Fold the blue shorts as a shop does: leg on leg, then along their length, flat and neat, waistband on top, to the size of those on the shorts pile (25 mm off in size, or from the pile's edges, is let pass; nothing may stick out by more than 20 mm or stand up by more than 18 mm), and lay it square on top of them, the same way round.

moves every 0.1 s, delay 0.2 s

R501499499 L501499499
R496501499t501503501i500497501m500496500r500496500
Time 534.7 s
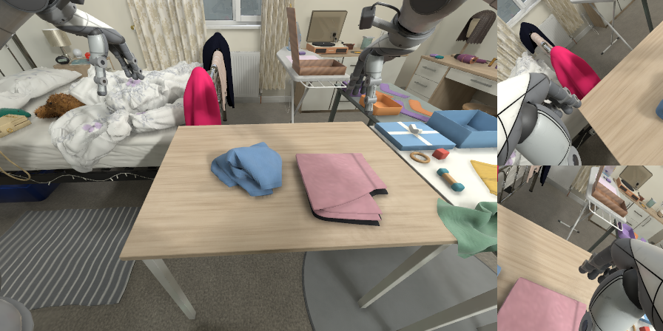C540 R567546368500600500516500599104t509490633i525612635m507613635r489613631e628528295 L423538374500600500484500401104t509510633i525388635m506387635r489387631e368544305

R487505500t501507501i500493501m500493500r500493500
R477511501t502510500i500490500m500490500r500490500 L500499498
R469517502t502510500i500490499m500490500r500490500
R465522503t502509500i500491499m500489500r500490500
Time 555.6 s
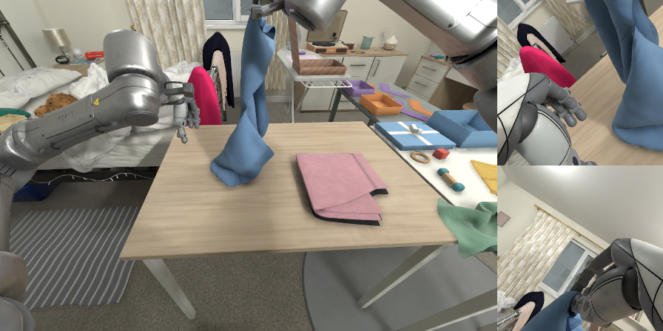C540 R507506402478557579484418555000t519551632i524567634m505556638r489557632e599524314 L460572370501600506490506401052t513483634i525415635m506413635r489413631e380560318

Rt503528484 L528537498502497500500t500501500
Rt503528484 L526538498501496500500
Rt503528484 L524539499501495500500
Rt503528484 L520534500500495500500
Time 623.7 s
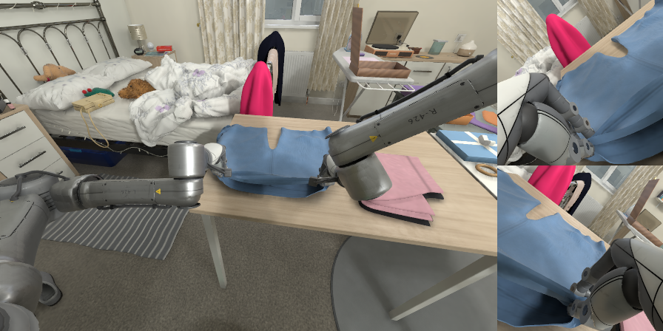C540 R559609359505597524516475596000t518545633i527554636m507555634r489551632e601497300 L477609371504597524484524404000t516462635i526445636m504446637r489449632e385581317

R498510485493499501500t504532483 L498509487494499501500t505462482e499498500
R498510486493500501500t504532483 L498509487494499501500t505462482
R497511486493500502500t504532483 L498509487493499501500t505462482
R497510487493500502500t504532483 L498509489494500501500t505462482
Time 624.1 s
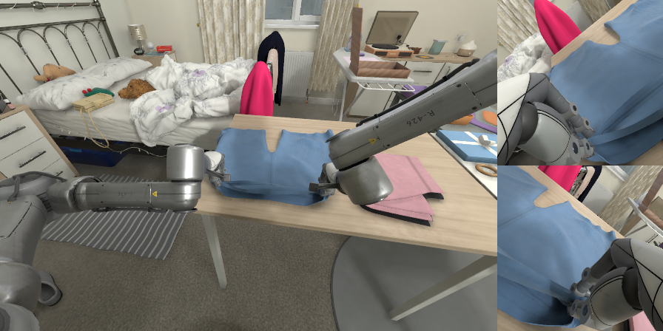C540 R558614352503599515516485598000t518545633i527554636m507555634r489551632e600497300 L476614365502599514484515402000t516462635i526445636m504446637r489449632e384581317

R498507489494500501500t504532483 L499506492495500501500t505462482
R498504492496499501500t504532483 L500503494t505462482
R499502496t504532483 L500501498499499500500t505462482
Rt504532483 Lt505462482
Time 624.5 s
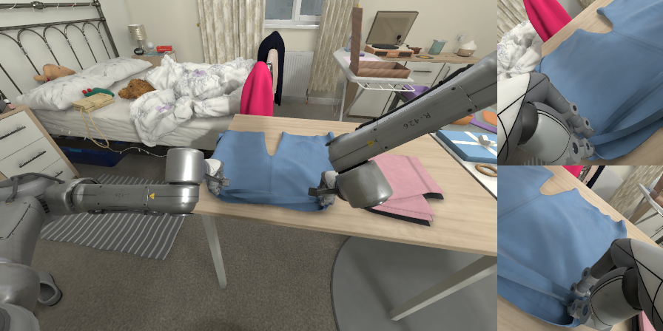C540 R557617347501600506516494598000t518545633i527555636m507555634r489551632e599498301 L475618360501600506484506402000t516462635i526446636m504446637r489449632e383581316

Rt504532483 Lt505462482
Rt504532483 Lt505462482
R500499501500500500500t504532483 Lt505462482
Rt504532483 Lt505462482
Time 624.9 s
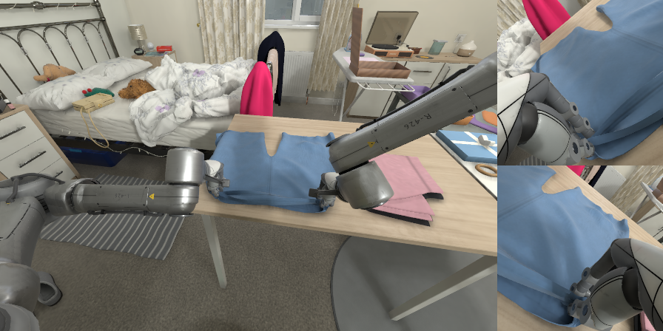C540 R557618346501600505516494599000t518545633i527555636m507555634r489551632e600498301 L475618359500600505484505401000t516462635i526446636m504446637r489449632e383581316

Rt504532483 Lt505462482
R500500500t504532483 Lt505462482
Rt504532483 Lt505462482
Rt504532483 Lt505462482
Rt504532483 Lt505462482
Rt504532483 Lt505462482
Rt503530484i493480490m499491495r500502500 L501499501t504464483i494521489m502513492r500499500
R499500500t501514493i497494497m500503499r499512501 L502499501t501481492i497507496m502500496r500491501
R498500500t497486501i500516501m500517501r499524501 L503499501t498508499i501482502m503481500r500472503
R498499500t495470502i500528500m500528501r500533501 Lt496522500i500472500m503471500r499469502
R498499500t494467502i498528499r500522499 L502498500t496527500i499475499m502475499r500477498
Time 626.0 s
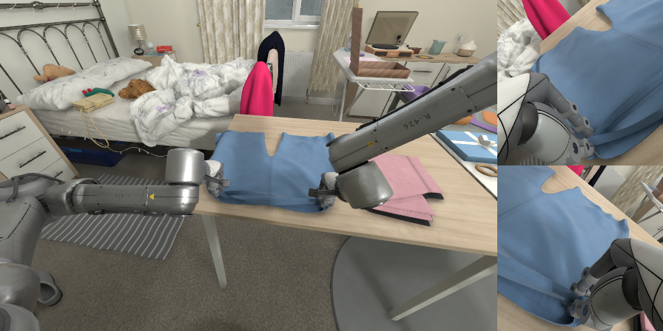C540 R557618346501600505516494599000t518546633i527556636m506556634r489554632e599498301 L475618359500600505484505401001t517461634i525444636m502445636r489448631e383582316

Rt497481500i498518499m500514500r501512498 Lt497518500i499483498m501485499
R499498498t499495499i499506499r500503499 L501497499t499505499i500494499m501495499r501495498
R500497498 L501496499m500499500
R500496498i500499500 L501496498t500499500r500499500
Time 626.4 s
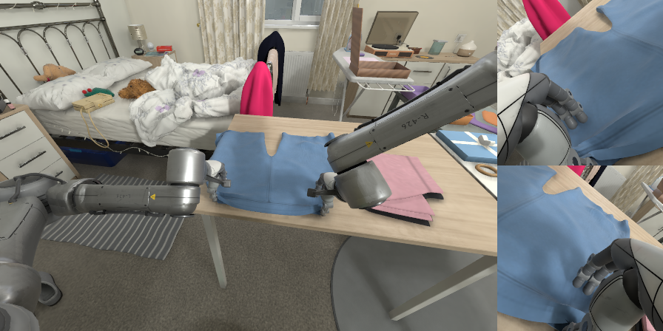C540 R556618347501600505516495599053t513516634i525585636m506584635r489585632e599498302 L476618359500600505484505401053t513485634i525416635m506415635r488416632e384582316

R500495498 L500495498
R500493497 L500493497
R500490497 L500489497
R500487497 L500486497
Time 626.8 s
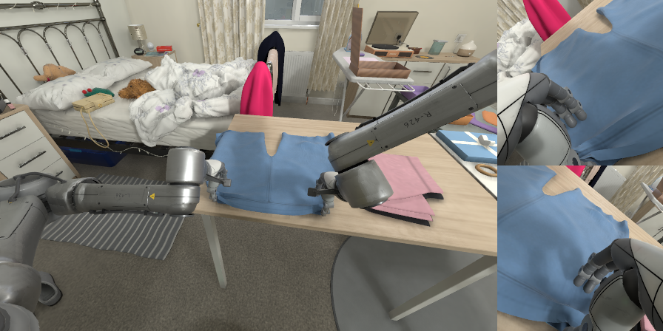C540 R556617346501600505516495599054t513516634i525586635m506586635r488586632e599497301 L476617359501600505484506401054t513485634i525414635m506414635r489414631e384581317

R500483497e507492490 L500482497
R501482497e512495489 L499482498
R501489498e510499493 L500488499
R501496499 L500496499
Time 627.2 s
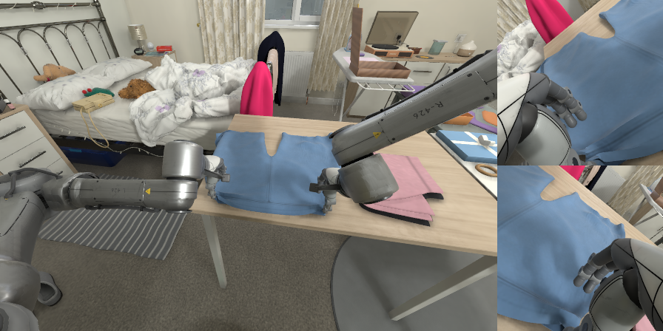C540 R556611345501600506516494599053t513516634i525585636m506586635r488586632e601494297 L476612358501600506484506401054t513485634i525414635m506414635r489414631e384578318

hold
hold
R500493503 L499491504501503500500
R500486508 L497482510501506501500
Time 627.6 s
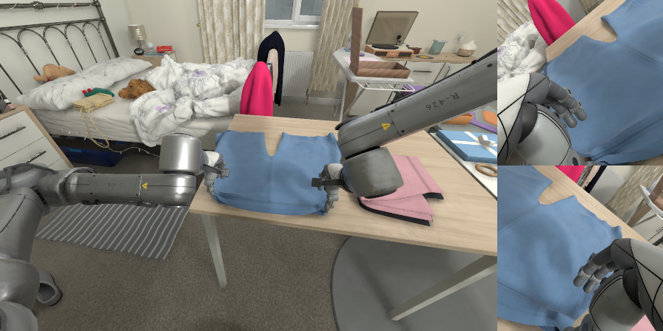C540 R556609345501600505516495599053t513516634i525585636m506586635r488586632e603493295 L475609358501600505484506401054t513485634i525414635m506414635r489414631e384576318

R499478513 L494472518502509503500e491473500
R499475517e503491491 L492468523504512503500
R499477516501499500500e509499493 L491474526506514501500
R499484513502498500500e509503496 L490486526507515499500
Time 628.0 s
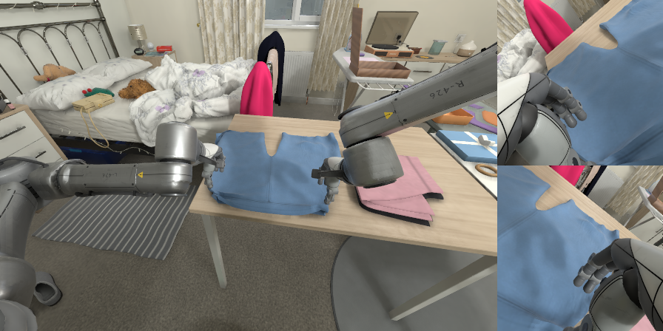C540 R556604348501600505516495599053t513516634i525585636m506586635r488586632e603490293 L474603362499600507477507403054t513485634i525414635m506414635r489414631e381570318

R498488511502498500500 L490493526507515498500
R498489510503498500500 L489495525508515498500
R498489509503498500500 L489495524508515498500
R498490509503498500500 L490496523508516497500
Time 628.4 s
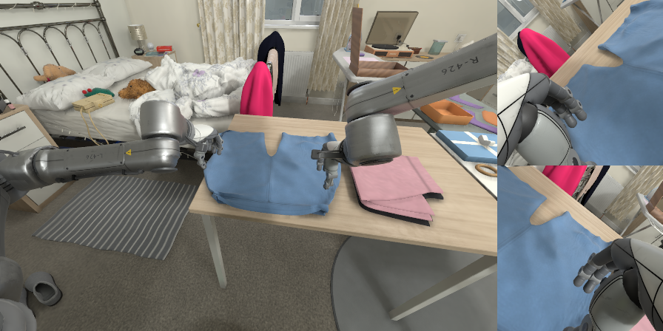C540 R555596355501600507514493599053t513516634i525585636m506586635r488586632e605489291 L470595374501599516457514411054t513485634i525414635m506414635r489414631e375564313

R498491509503498500500 L490497523508516497500
R498492508503497500500 L490497524508515497500
R498492508503497500500 L490497523508515497500
R498492507503498500500 L490497523508515497500
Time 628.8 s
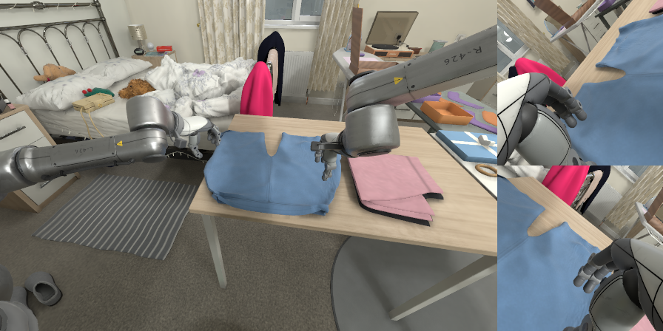C540 R554592359501599511511489599053t513516634i525585636m506586635r488586632e605488290 L466593385509596525438525426054t513484634i525414635m506414635r489414631e370562308

R498493507503498500500 L490498522508515498500
R498494506503498500500 L490498522508515498500
R499495505503498500500 L490498522508515498500
R499495505503498500500 L489498522508515498500
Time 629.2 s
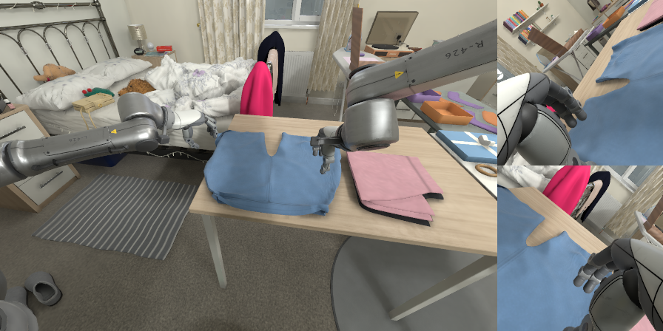C540 R553589363501599515507485599053t513516634i525585636m506586635r488586632e605488290 L462593395519593533425535444054t513484634i525414635m506414635r489414631e368558306

R499495504503497500500 L490498522508514498500
R498496504503497500500 L491497521508515498500
R499497503503498500500 L492498519508516498500
R499497502503498500500 L492499518508516498500e519526518
